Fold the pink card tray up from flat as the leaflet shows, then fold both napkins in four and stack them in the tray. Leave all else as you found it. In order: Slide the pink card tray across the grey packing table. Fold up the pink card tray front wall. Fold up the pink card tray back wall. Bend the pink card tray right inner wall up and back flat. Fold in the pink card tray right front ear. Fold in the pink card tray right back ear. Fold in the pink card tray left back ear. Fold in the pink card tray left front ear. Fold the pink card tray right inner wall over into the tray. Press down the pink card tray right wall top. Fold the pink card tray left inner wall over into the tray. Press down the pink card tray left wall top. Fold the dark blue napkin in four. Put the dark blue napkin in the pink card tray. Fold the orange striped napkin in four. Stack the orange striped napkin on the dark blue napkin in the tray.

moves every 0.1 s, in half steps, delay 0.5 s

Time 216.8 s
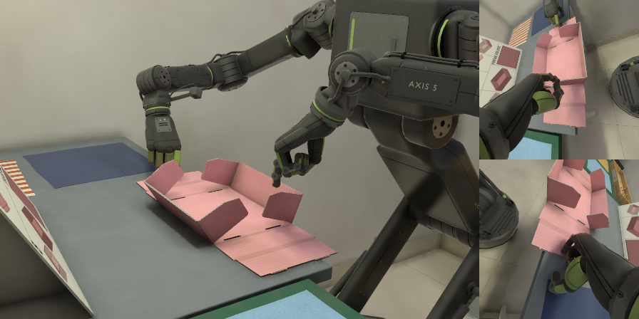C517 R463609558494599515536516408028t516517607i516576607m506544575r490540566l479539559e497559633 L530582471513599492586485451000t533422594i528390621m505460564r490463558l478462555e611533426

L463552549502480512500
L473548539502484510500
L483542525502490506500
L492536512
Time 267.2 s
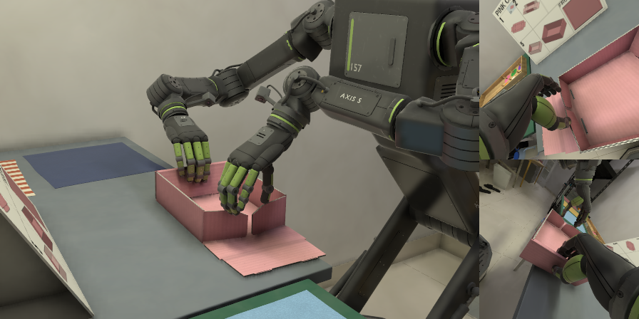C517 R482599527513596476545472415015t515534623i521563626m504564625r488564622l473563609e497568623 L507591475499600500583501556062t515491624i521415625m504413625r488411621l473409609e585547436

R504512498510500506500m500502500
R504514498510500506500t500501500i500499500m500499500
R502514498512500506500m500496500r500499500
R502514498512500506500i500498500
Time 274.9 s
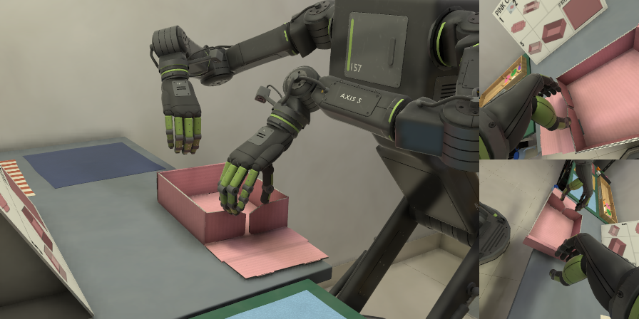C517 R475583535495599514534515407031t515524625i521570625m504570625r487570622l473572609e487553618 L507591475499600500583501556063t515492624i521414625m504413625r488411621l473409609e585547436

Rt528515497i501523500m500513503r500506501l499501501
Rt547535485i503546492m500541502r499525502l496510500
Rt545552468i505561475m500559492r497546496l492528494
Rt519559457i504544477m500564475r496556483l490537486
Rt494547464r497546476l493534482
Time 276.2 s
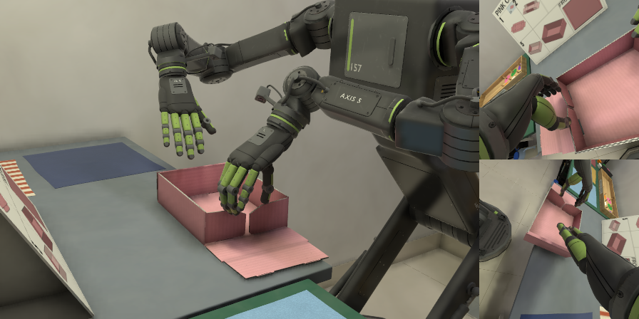C517 R474582537495598516532517407028t559602575i527641599m504650606r483642600l461620589e487552619 L507591475499600500583501556063t515492624i521414625m504413625r488411621l473409609e585547436

Rt498497500m500501494l503500486
Rt500497501r500501494l501501495
R502502500r500501496
R502508500r500500498
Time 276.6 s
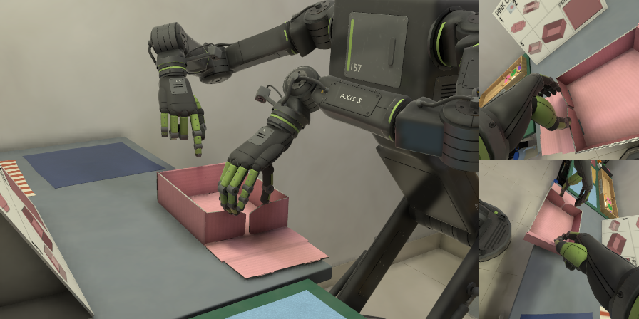C517 R474582537495598517532517407000t538584594i529615619m505540576r489539583l473541583e487552619 L507591475499600500583501556063t515492624i521414625m504413625r488411621l473409609e585547436

R502512500r500500499l500500499
R502512500
R502508500
hold
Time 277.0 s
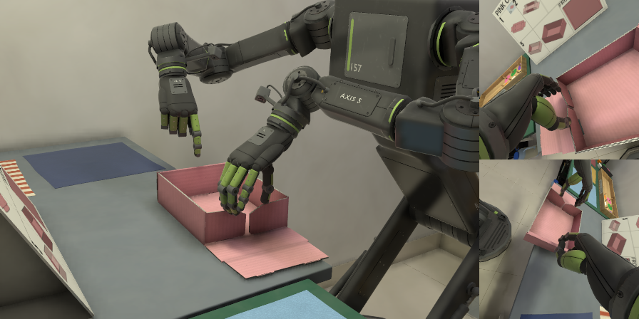C517 R474582537495598516532517407000t533579594i529610621m505541564r490537560l478537556e487552619 L507591475499600500583501556063t515492624i521414625m504413625r488411621l473409609e585547436

hold
hold
R500504502
R498508504
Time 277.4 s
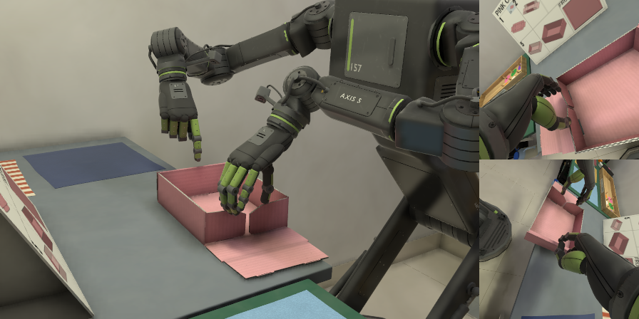C517 R474585537495598517532517407000t533578595i529610621m505541564r490537558l478537555e487553619 L507591475499600500583501556063t515492624i521414625m504413625r488411621l473409609e585547436

R498510504
R500508504
R502508502
R502506500
R502506500
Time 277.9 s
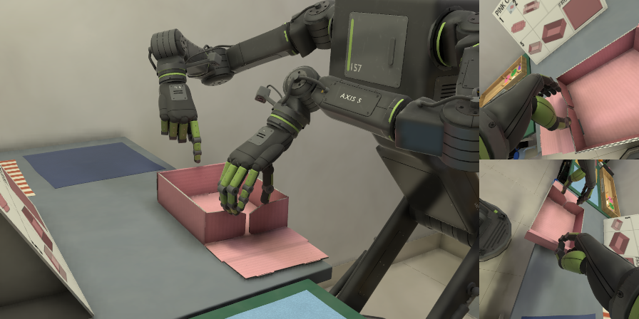C517 R473586537495598516532517407000t533578595i529610621m505541564r490537558l478537555e487553619 L507591475499600500583501556063t515492624i521414625m504413625r488411621l473409609e585547436

R502506500
R502508500
R502510500
Ri500500501
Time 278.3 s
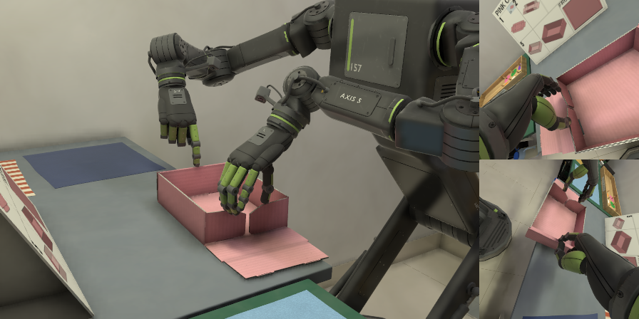C517 R473588538495598517532517407000t533578595i529610621m505541564r490537558l478537555e488554620 L507591475499600500583501556063t515492624i521414625m504413625r488411621l473409609e585547436

hold
hold
R502510502i499500500
R502514502i499501500
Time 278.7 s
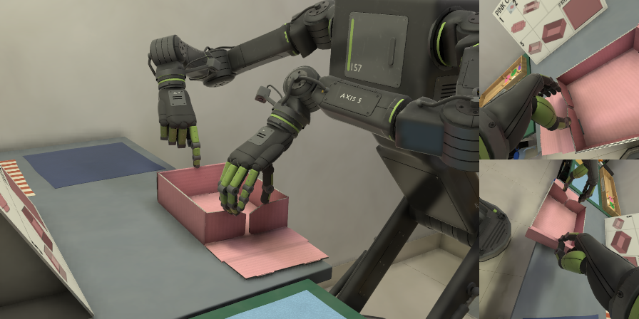C517 R473589538495599515532516407000t533578595i529610621m505541564r490537558l478537555e488554620 L507591475499600500583501556063t515491624i521414625m504413625r488411621l473409609e585547436

R502516502
R502518502i499501500
Ri499502499
hold
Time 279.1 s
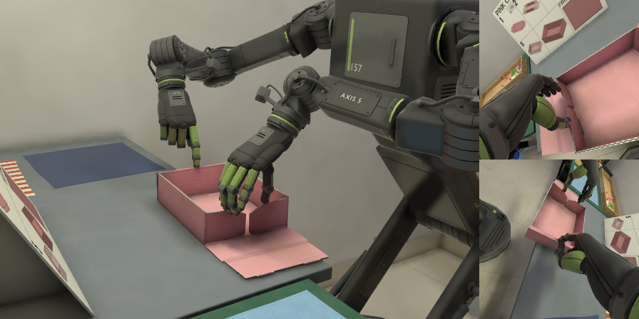C517 R473589538495599514532515406000t533578595i529610622m505541564r490537558l478537555e488554621 L507591475499600500583501556063t515491624i521414625m504413625r488411621l473409609e585548436

hold
Ri499499500
Ri498498500
Ri498497501
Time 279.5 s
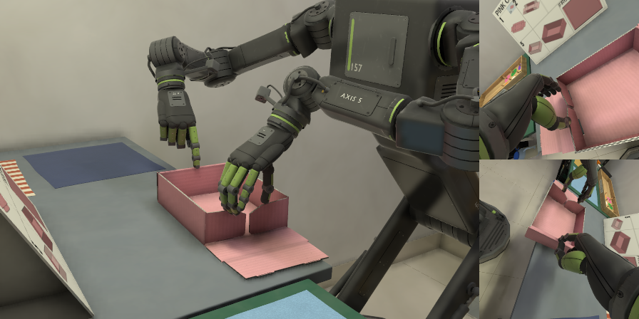C517 R473589538496599513532514406000t533578595i529611621m505541564r490537558l478537555e489555621 L507591475499600500583501556062t515491624i521414625m504413625r488411621l473409609e585548436

R502510500
R502506502
R502500502i498497501
R502492500506500504500
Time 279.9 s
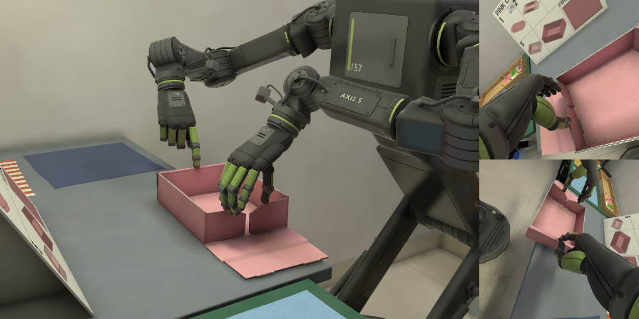C517 R473590538496599513532514406000t533578595i529612620m505541564r490537558l478537555e489555621 L507591475499600500583501556062t515491624i521414625m504413625r488411621l473409609e585548436

R502478500i499497501
R504466496i499497501
R517474477500508500500i501500500
R531492459498516500500i501502500
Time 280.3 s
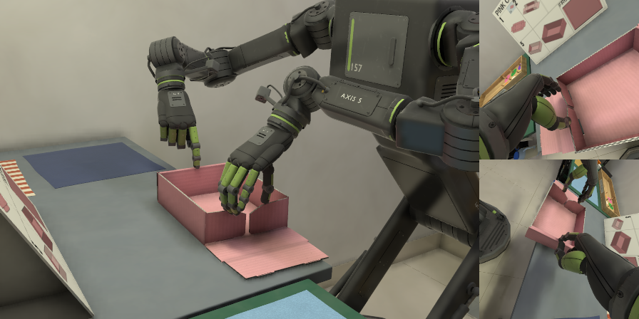C517 R473589538496599514532515406000t533578595i529611621m505541564r490537558l478537555e489555621 L507591475499600500583501556062t515491624i521414625m504413625r488411621l473409609e585548436

R539502449498518500500
R538504447498518500500i501501500
R531502455496514500500
R521500469498510500500
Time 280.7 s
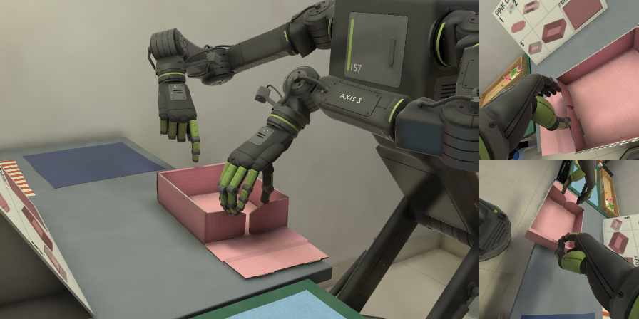C517 R473585537495599516531517406000t533578595i527608622m505541564r490537558l478537555e487553620 L507591475499600500583501556063t515492624i521414625m504413625r488411621l473409609e585548436

R514500486
hold
hold
hold
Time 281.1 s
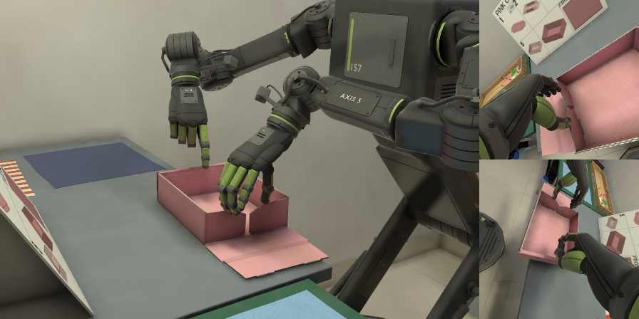C517 R481585527497599515519515403000t533578595i529610621m505541564r490537558l478537555e487556613 L507591474499600500583501556063t515492624i521414625m504413625r488411621l473409609e585547436

hold
hold
R500498502
hold
hold
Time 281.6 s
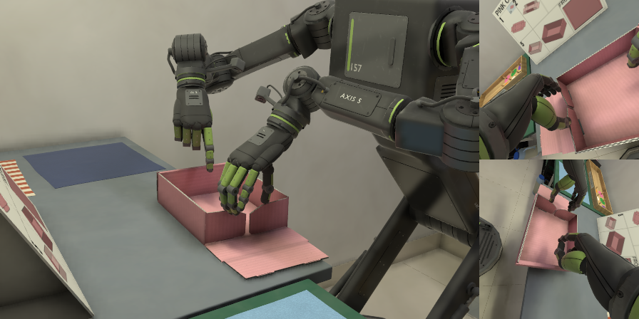C517 R483586524497599514516514402000t533578595i529610621m505541564r490537558l478537555e487557611 L507591475499600500583501556063t515492624i521414625m504413625r488411621l473409609e585547436

hold
R510518492 L504500500t500492500i500511500m500511500r500511500l500511501
R518536485502500500500 L504492500t501486499i500514499m500513499
R519542481 L504478500t501481498i500517499m500512499
R519540481502500500500 L502468500t501485498
R522540483502500502500 L508472498500506504500t499505501i500495501m499497501
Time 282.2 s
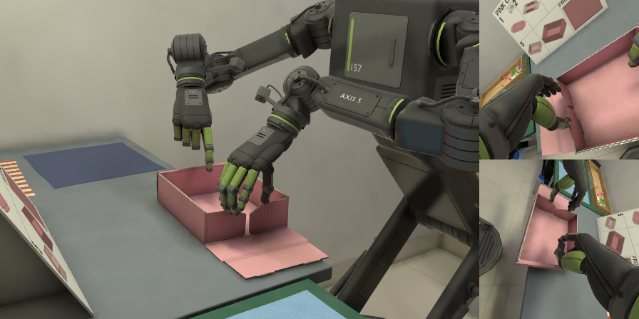C517 R483585524497599514516514402000t533578595i529610621m505541564r490537558l478537555e487557611 L507591474499600500583501556063t515492624i521414625m504413625r488411621l473409609e585547436

R520540485502500502500 L514480496500512506500
R514530490502500500500 L518492491502518508500
L512500496m500499500
L506500498
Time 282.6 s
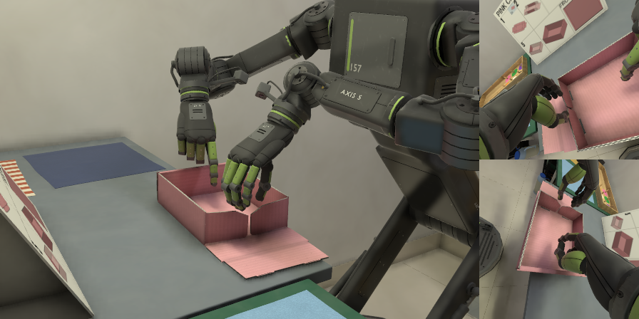C517 R486593521498599515516515402000t533578595i529610621m505541564r490537558l478537555e488560609 L507588474499600500583501556033t516476623i521430624m505426625r488422621l473420610e585547436

R502498500
hold
R502498502
R500502502 L506500498500506502500
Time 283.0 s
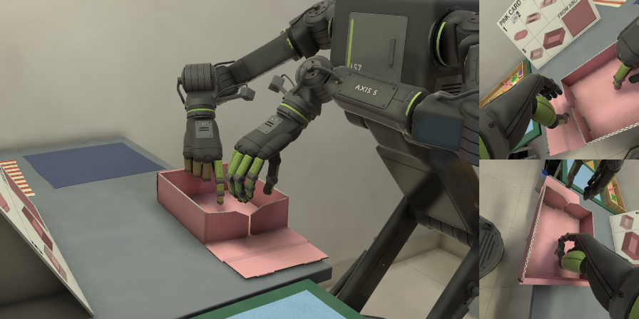C517 R489601518498598517516517403000t533578595i529610621m505541564r490537558l478537555e490564606 L510586473495600501588504548045t515483625i521423625m504423626r488422621l473420610e590545433

R500510500 L512502496500512506500
R502514500 L520504491502518510500
R504512500 L526506491502524512500
R502512500 L528506489502528512500
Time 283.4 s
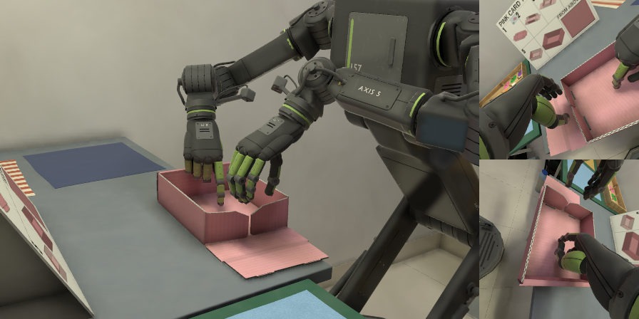C517 R489601518497599517516517403000t533578595i529610621m505541564r490537558l478537555e490564606 L510586473495600501588504548045t515483625i521423625m504423625r488422621l473420610e591545433

R502512500 L526506489502528514500
R502510502 L526506487502528514500
L526506487504528512500
R502508504 L526506487504528512500
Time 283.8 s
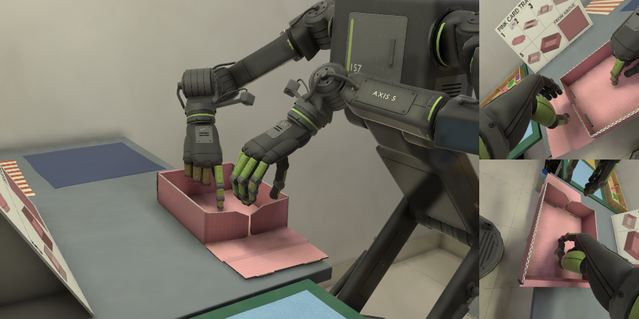C517 R489603518497599517516517403000t533578595i529610621m505541564r490537558l478537555e491565606 L512587472490599503592508538045t515483625i521423625m504423625r488422621l473420610e597545431

R504508504 L524508487502528514500
R508508506i500501499 L524506487502526514500
R512508510 L526506487502526514500
R514508510i501501500 L526506487502528512500
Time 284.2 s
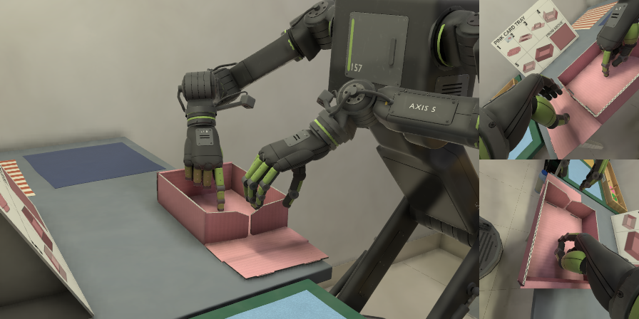C517 R489604518497599515516515402000t533578595i529609622m505541564r490537558l478537555e491565607 L518588469482598507597517518045t515483625i521423625m504423625r488422621l473420610e613544428

R514506510 L526506489502528512500
R512506510 L522504491502524512500
R510506510i502497501 L516502492502518510500
R510506508 L514502492502516508500
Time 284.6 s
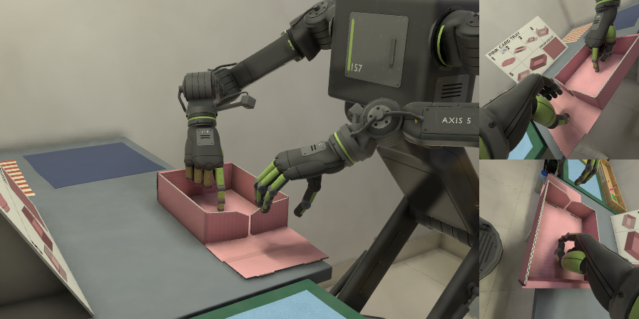C517 R490604518498599515515515402000t533578595i528610621m505541564r490537558l478537555e491566607 L523590467475596513597526498045t515483625i521423625m504423625r488422621l473420610e625540428

R510506508i502495502 L514504494500518508500
R508506508i503494502 L516504492500518508500
R506506508 L518504491502520510500
R506506508i502493503 L520504491502524512500
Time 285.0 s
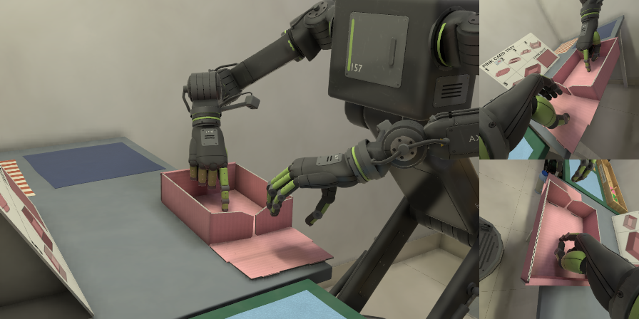C517 R492605519498599515515515402000t533578595i528614620m505541564r490537558l478537555e492566608 L527591464470593520592534481045t515483625i521423625m504423625r488422621l473420610e632534428

R504508508i502493503 L522506491502528512500
R504512508i502492503 L524506491502528514500
Ri502493502 L524506489502528514500
R504514508 L522506489500528514500
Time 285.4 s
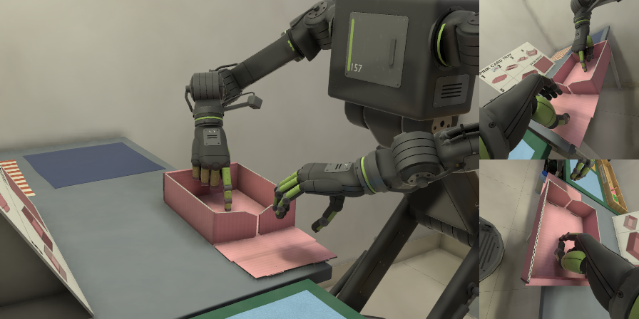C517 R493605519498599515515515402000t533578595i529613620m505541564r490537558l478537555e492566609 L530593462467591525587540470045t515483625i521423625m504423625r488422621l473420610e635534429

Ri501491503 L522506489500528514500
L524506487502528514500
Ri501490503 L522506487502528512500
L518504491502524510500
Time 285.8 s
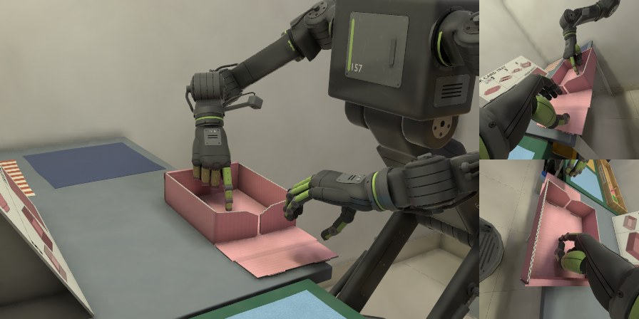C517 R493605519498599514515514402000t533578595i529612621m505541564r490537558l478537555e492566609 L535594460464587534575548454045t515483625i521423625m504423625r488422621l473420610e639539431

R502512508 L514504496500518508500
Ri501490504 L508502498500510504500
Ri501490504
Ri501489504
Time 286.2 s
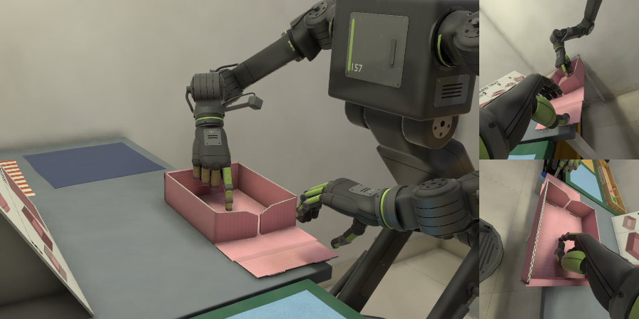C517 R493605519498599513515514402000t533578595i529612620m505541564r490537558l478537555e493566610 L540596457463583542558556441045t515483625i521423625m504423625r488422621l473420610e638543431

hold
hold
hold
hold
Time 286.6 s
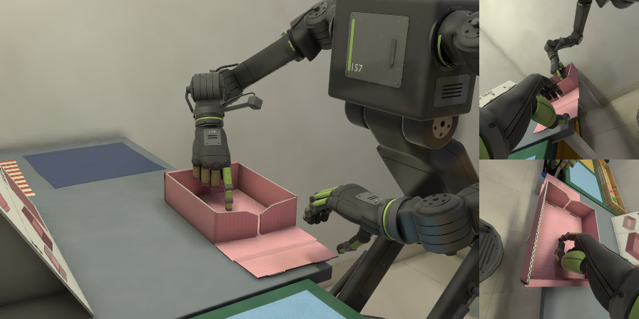C517 R493605519498599513515513402000t533578595i529611621m505541564r490537558l478537555e492566610 L543596456465581547548559435045t515483625i521423625m504423625r488422621l473420610e635545432

Ri500489503 L498498504
hold
Ri500488503 L498498504
hold
Ri500488504
L500500502
Ri500487504 L500510502
L502522502e498518506
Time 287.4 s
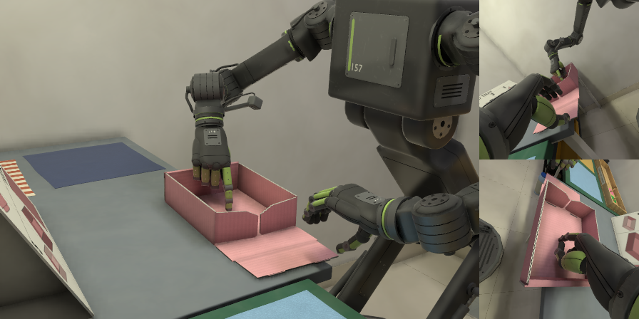C517 R493605519498599513515513402000t533578595i529611621m505541564r490537558l478537555e492567610 L542597456465581547549559435045t515483625i521423625m504423625r488422621l473420610e635546431

L502532500e498530510
L502538498e496534512
L502540498e494532512
Ri500487504 L500534502
L494520514
L489508522
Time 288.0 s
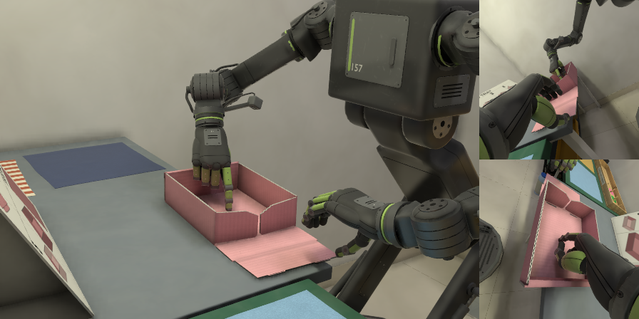C517 R493605519498599513515513402000t533578595i529611621m505541564r490537558l478537555e492566610 L542599456465581547548559435045t515483625i521423625m504423625r488422621l473420610e635548432

L487500526
L487496526
L489492522
Ri500486504 L492486514
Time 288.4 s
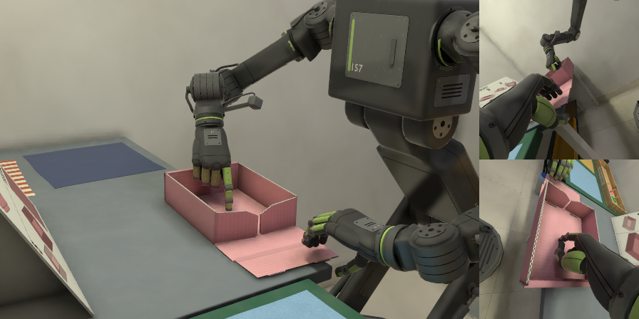C517 R493605519498599513515513402000t533578595i529610621m505541564r490537558l478537555e492566610 L543608456465581547548559435045t515483625i521423625m504423625r488422621l473420610e633554434

L496480508
L498476504
L498476502
L498474502
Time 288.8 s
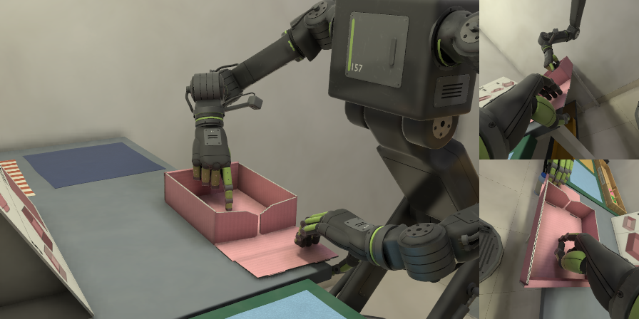C517 R493605519498599513515513402000t533578595i529610621m505541564r490537558l478537555e492566610 L540609460465581547549559435045t515483625i521423625m504423625r488422621l473420610e632556435

L496472504498498500500
L492468506t501499500
L492468508498500498500
L490468508
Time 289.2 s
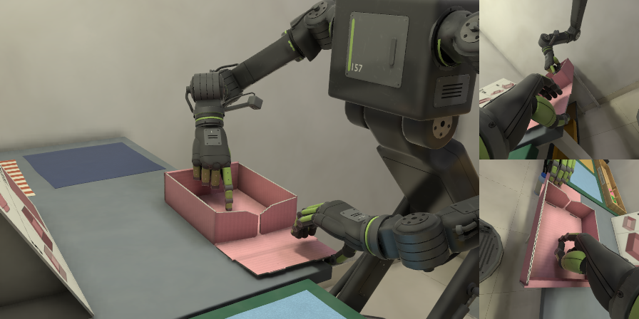C517 R493605519498599513515513402000t533578595i529610621m505541564r490537558l478537555e492566610 L539606462465581547549559435046t515484625i521423625m504423625r488422621l473420610e632555434

L490468508
L488468510498500498500t499498499
Ri500487503 L486470512496500498500
L482470517496500498500
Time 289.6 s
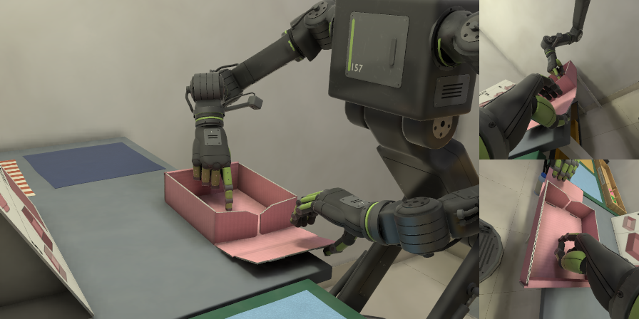C517 R493605519498599513515513402000t533578595i529610621m505541564r490537558l478537555e492566610 L538600463464581546549558435046t515484625i521423625m504423625r488422621l473420610e633553434

L482470517496500496500e486486492
L484470516496502496500t498497500e486486492
L486476512e490490494
L490486510498500500500t499496500
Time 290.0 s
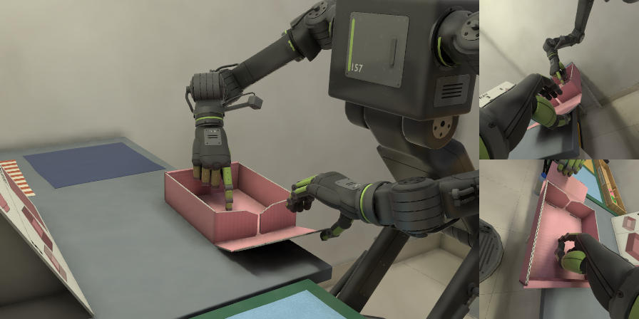C517 R493605519498599513515513402000t533578595i529610622m505541564r490537558l478537555e492566610 L536594464466582545550557435046t516484625i521423625m504423625r488422621l473420610e633550433

Ri499489503 L496492504t499496500
Ri499490503
hold
hold
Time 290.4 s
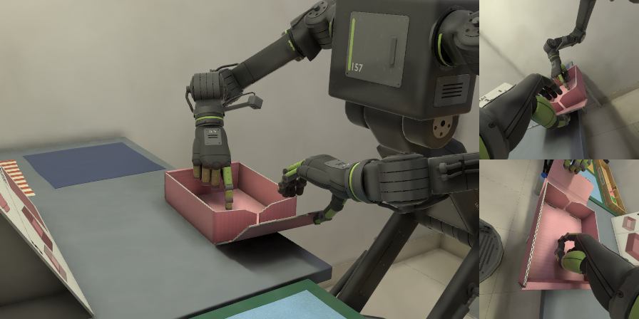C517 R493604519498599513515513402000t533578595i529607622m505541564r490537558l478537555e493566610 L532588467468584543551554433047t515485624i521423625m504423625r488422621l473420610e630548431

R502514510510500502500i500491503 L494494508498500498500
Ri500492502 L488488514
L483482521496500498500
Ri500493502 L481480523496500496500
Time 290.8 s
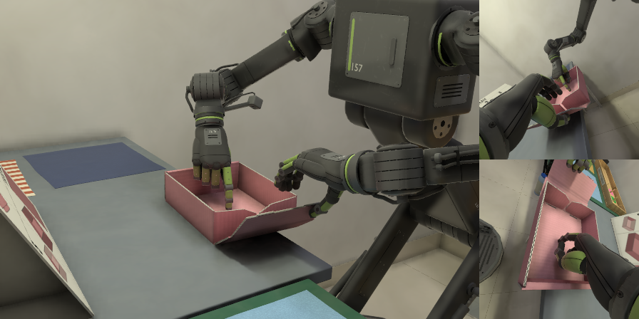C517 R493604519498599513515513402000t533578595i529607622m505541564r490537558l478537555e492566610 L531586467468585542551553432045t515484624i521423625m504423625r488422621l473420610e629547431

Ri500492502 L479480525496500496500t500497500
L477480527494500496500
Ri500493503 L477480527494500496500
Ri500492503 L479482525496500498500
